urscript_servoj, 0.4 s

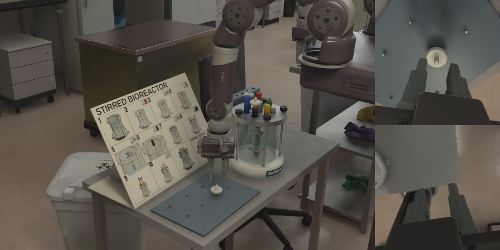R joints 17 22 29 114 0 15 -17, 356 -276 314, 0 0 -100, 1 -100 0, 30. L joints 18 43 83 50 2 4 -73, 320 270 74, 0 0 -100, -81 -59 0, 29. Torso joints 928. Base. Camera -426 1274 782, 60 -69 -40, -76 -65 0
servoj([0.2895, 0.3909, 0.5008, 1.9957, 0.0076, 0.2544, -0.3023]) # right
rq_move(173) # right
servoj([0.3073, 0.7579, 1.4463, 0.8656, 0.0335, 0.0696, -1.2823]) # left
rq_move(176) # left
set_torso([0.928])
set_base([0.000, 0.000, 0.0000])

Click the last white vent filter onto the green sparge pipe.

servoj([0.2888, 0.3932, 0.4970, 1.9967, 0.0058, 0.2555, -0.2999]) # right
servoj([0.3088, 0.7567, 1.4601, 0.8472, 0.0250, 0.0723, -1.2750]) # left
set_base([0.000, 0.000, -0.0002])
